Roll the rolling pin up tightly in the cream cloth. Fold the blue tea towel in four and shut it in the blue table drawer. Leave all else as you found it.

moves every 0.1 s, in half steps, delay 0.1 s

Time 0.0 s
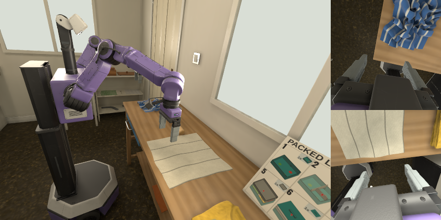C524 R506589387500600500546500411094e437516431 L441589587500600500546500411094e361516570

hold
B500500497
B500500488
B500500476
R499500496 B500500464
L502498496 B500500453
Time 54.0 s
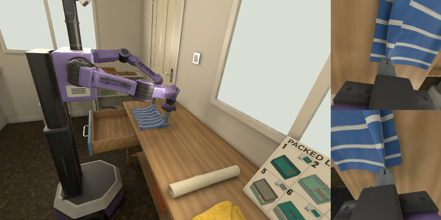C524 R509631490486599494590516540003e474555424 L479631561485599494409484461003e414536573

R520546509 L522546508
R511526504 L511526504
hold
hold
hold
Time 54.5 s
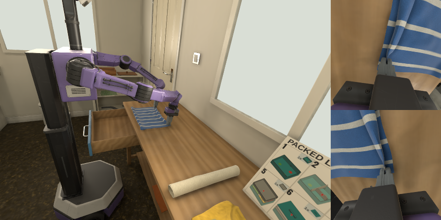C524 R513640492486599493590515540003e472560432 L484640563486599494409484461003e417546567

hold
hold
hold
hold
R500498500501500502515 L500500500500500500515
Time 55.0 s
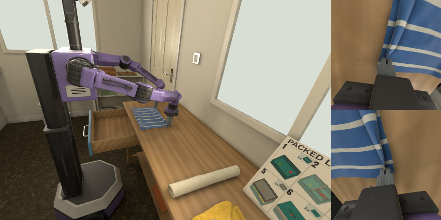C524 R513640492486599493590515540003e472560432 L484640563486599494409485461003e417546567

R502500503 L504500502
R507500505500500500506 L507500502500500500511
R509500505 L511498504
R511492504500500500504 L511492504500500500505
R509462505500502500500 L511462504
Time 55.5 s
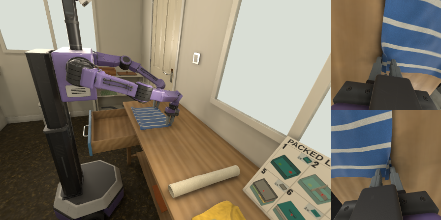C524 R514640493486599494590516540028e472560433 L485639563486599494409485461029e418547566

R505432509500504500503 L508432504500502500503
R485424520499514498500e510466484 L507424505499512498500
R462440533500524497503 L499440506499524498500
R438466547499536496500 L497466505498536497500
R423484557499544496500 L495484507499544496505
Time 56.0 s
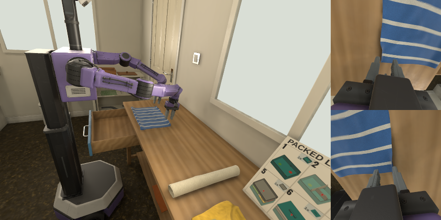C524 R512628496487599495594514532034e474555432 L486628564486599495406485468032e417541568

R412496563498548497500e501488507 L492496506498550494500
R408498564498550497504e500490516 L492500506498552494500
R406500565498552497500e497492522 L491500505498552494500e487498523
R406500565498552494500e497490528 L491500505498550494505
R408502564498552494500e495490532 L491502505498550497500
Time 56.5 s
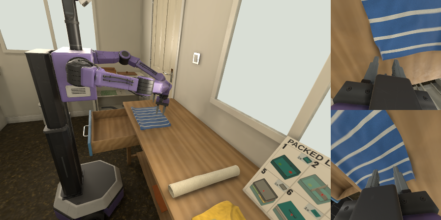C524 R494627509489599498599511498038e474552433 L485627565489599498401489502042e415538571

R409500565499552496505e493488536 L491502505498552497500
R409502562499552496500e492486547 L491502505498552494500
R409500562499552496500e489488550 L493500503498552494505
R408500564499550496500e485488555 L493500503498550494500
R408500564499550496504e482488561 L491500505498550494500
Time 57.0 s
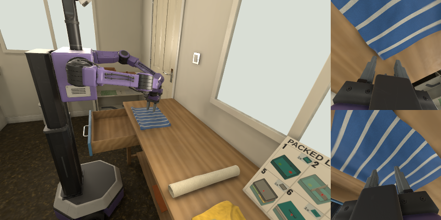C524 R476628522492600500592507462043e473549441 L483628566492600500408492538047e412538576

R408502564499552496500e477488567 L491502505498550494500
R409500565498552494500e471488569 L493502503498552494504
R409500565498552494500 L494500505498552494500
R409500562499552496505 L493502503498552494503
R409500562499552496500 L493500503498550494500
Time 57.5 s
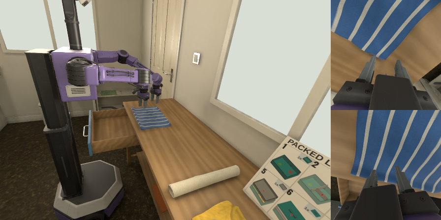C524 R457628536496600500573503432052e468547454 L482628567496600501427497568054e409537580

R409500562499550496500e452494572 L491500505499550496500
R409500562498550494500 L491500505499550496500
R412500560499548496500 L493500503498548497500
R437500543499536496500 L494500502498536497500
R465500523 L497500500499520498503
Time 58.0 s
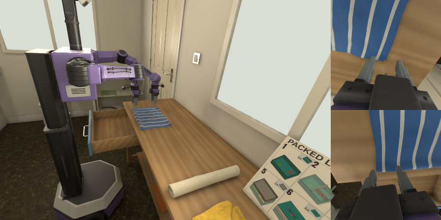C524 R439628548500600500545500411052e457545470 L480628568499600500455500589054e406538583

R488500507
hold
hold
hold
L498500501
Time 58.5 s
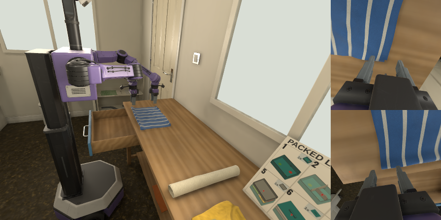C524 R436628550501600500540499408052e454544474 L480628568500600500460500592057e406538584

hold
hold
hold
R504528499496500498500 L498528494496500498500
R507552499492500496500e478536515 L496554488492500496500
R507566499e474544518 L496566488492500496500e498544504
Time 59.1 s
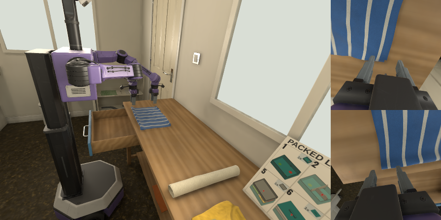C524 R437629550501600499540499408052e454544474 L480629568500600500460500592057e406538584

R506560501e480544513 L497560493
R503552500497500500500 L500552497
R502544499 L500544497499500498500
R502530493499500498500 L502530493498500497500
R504518489498500497500 L504518489496500498500
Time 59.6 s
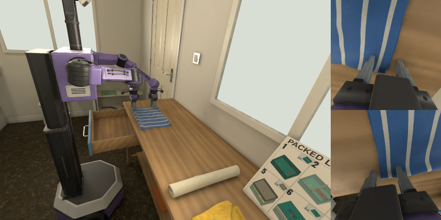C524 R438641550502600495540495408052e449553477 L479641567502600496460504592057e406546583

R506512485495500497500 L506514482493500498500
R508512481490498497487 L508514478490500497484
R511512476490498497500 L510514474489500496500
R513512472489498496482 L514514466486500496477
R517512466486498496500 L516514462486500496500
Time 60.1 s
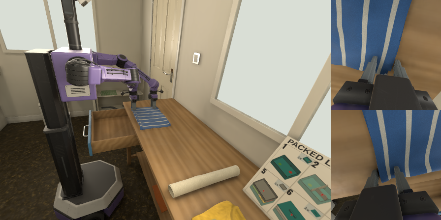C524 R438641549503600494540494408043e450552477 L479641567503600495460506591045e406547583

R518512468486500496490 L519514459486500496490
R518512471489498496490 L517514461488502494490
R516512475492498496490 L515514470492502496490
R515512478493498498490 L513514474493502498490
R513510482494498499492 L511512481494500499491
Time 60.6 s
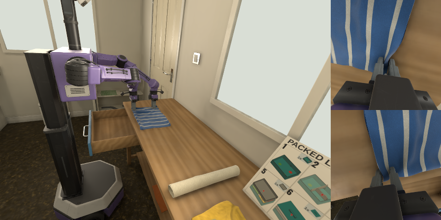C524 R439641546505599490539489409016e450551476 L481641562505599490460511591019e407548582

R510502487496498498492 L509504483493500498490
R508490488497500500494e508494494 L508492488496500498494
R507468489504500502495e525478480 L507470489503500500495
R504448489512500506500e544468462 L504446492511500504500
R504430489516498508500 L504428489518500506500
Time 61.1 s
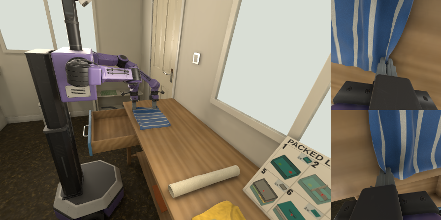C524 R441640543505599489539488409004e452550474 L483640559504599489461512591006e407547582

R504426486519498508500 L504428486519500508500
R503446488513500507500 L504448489515500506500
L503472495
L500490497502500503500
R501498502
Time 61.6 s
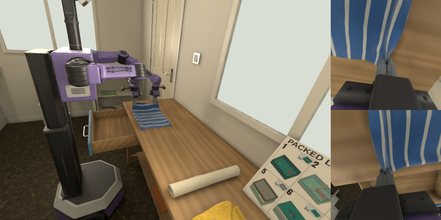C524 R441628541500600500540500408004e461542466 L483628558501600500460501592006e410538580

R502500499500500500500
L502500496
hold
L502500499
hold
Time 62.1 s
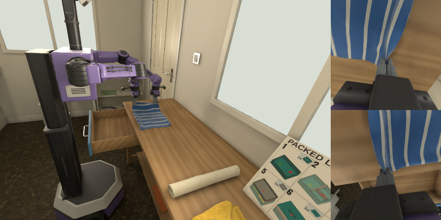C524 R441628541500600500540500408004e461542466 L483628557500600500460500592006e410538579

R501488489500494500500 L494488499500494500500
R508460465500478500500 L484460492500478500500
R513434443500464500500e538460442 L470434485500464500500e478446520
R517418428500454500500e543454425 L464418480501454502500e472438522
R517412422500450500500e542454418 L460412478501450502500e471434518
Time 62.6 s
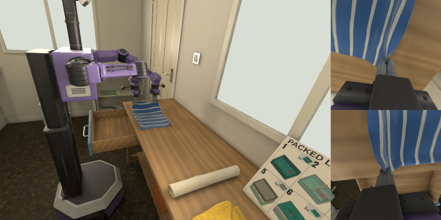C524 R443623537500600500548500413004e464538461 L481623557501600499452501588006e408534581

R518410424500450500500e535450416 L461410480501450502500
R518410424498448501500e529454415 L459410481500448503500
R518410424497448500500e524456414 L459410481498448501500
R517410425497448500500e519462415 L457410481498448501500
R517412428497450500500e513464420 L454412478501450502500
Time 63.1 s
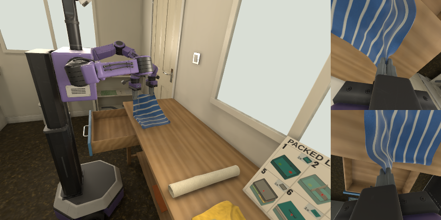C524 R446605522500600501576500435004e471529444 L474605553501600500424501565006e402520584

R515414432497450500500e508466424 L451414477501450502500
R513416436498450501500e505474427 L446416477500450503500
R511418443498448501500 L443418477500448503500
R508420450498448501500 L437418476500448503500
R507422454499448498500 L433420474500448503500
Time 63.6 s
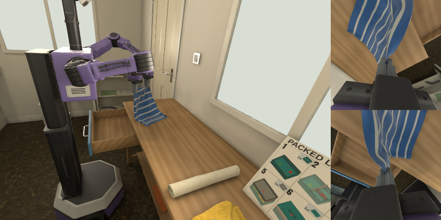C524 R449588508500600501594500465004e473523428 L464588548501600500406501535006e393506584

R506422457499450498500e495480453 L430422474500448500500
R504424461499450498500 L429422472500448500500
R504424463498448501500 L426424472500450503500
R503422469498448501500 L426422472500450503500
R501422476498448501500e491480479 L423422472500450503500
